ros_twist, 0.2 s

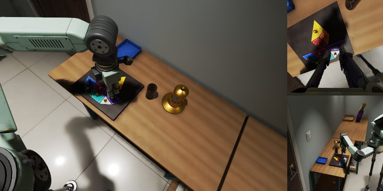R 569 -96 105, 0 1 -100, -73 -69 -1, 25. Base. Camera 304 -237 603, 48 2 -88, 23 -97 10

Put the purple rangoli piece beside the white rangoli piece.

twist: {linear: {x: 0.014, y: 0.038, z: 0.197}, angular: {x: -0.04, y: 0.01, z: -0.01}}
gripper: {position: 0.044}
cmd_vel: {linear: {x: 0.000, y: 0.000}, angular: {z: 0.00}}
